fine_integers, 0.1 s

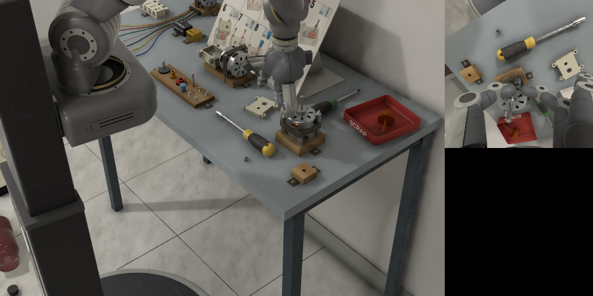R 505 -8 101, 0 0 -100, 31 95 0, 8, tips 0 -17 158, 30 116 164, 0 14 160, -30 116 164. Camera -217 -1133 1046, 34 70 -62, 88 -47 -4
50538,-813,10053,4906,31027,0,818,0,-1719,15822,3034,11626,16432,0,1429,16005,-3034,11639,16407

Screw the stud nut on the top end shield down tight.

50428,-802,10047,-2192,31334,9,835,0,-1749,15821,3034,12228,15928,0,1397,15997,-3034,12251,15867
